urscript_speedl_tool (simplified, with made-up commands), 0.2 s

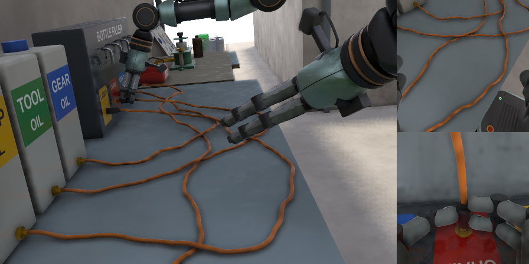R -221 257 1063, -35 93 -7, 1 -7 -100, 8, tips 0 -13 130, 12 12 130, -12 13 132. L 92 159 510, -46 53 72, 84 0 54, 126, tips 0 75 145, 12 -74 147, -12 -74 147. Base. Camera 301, -3 32 95, 100 10 0

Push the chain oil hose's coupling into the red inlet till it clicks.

right: speedl(in_tool([-0.028, 0.000, 0.006, 0.00, 0.01, 0.00]), a=5)
right: rq_move(255)
right: set_thumb([0.000, 0.000, 0.000])
right: set_index([0.000, 0.000, 0.000])
right: set_middle([0.000, 0.000, 0.000])
left: speedl(in_tool([0.000, 0.001, -0.001, 0.00, 0.00, 0.00]), a=5)
left: rq_move(0)
left: set_thumb([0.000, 0.000, 0.000])
left: set_index([0.000, 0.000, 0.000])
left: set_middle([0.000, 0.000, 0.000])
set_base([0.000, 0.000, 0.00])
